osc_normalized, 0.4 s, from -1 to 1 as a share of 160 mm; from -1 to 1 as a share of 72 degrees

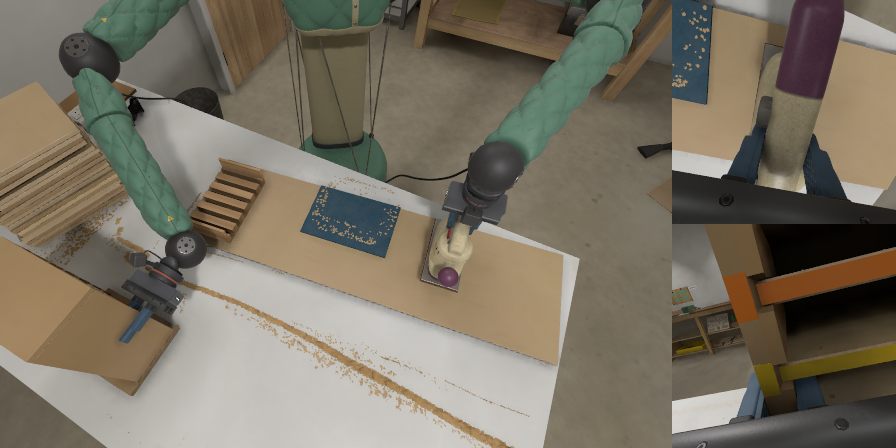R 1061 -517 970, 86 -51 0, -51 -86 0, 18. L 890 213 987, 0 0 -100, 42 91 0, 34. Base. Camera 1246 -76 1669, -49 1 -87, 8 100 -3

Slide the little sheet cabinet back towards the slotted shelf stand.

[-0.218, -0.170, -0.001, 0.000, 0.000, 0.005, 1.00, 0.000, 0.000, 0.000, 0.000, 0.000, 0.000, 0.56, 0.000, 0.000, 0.000]
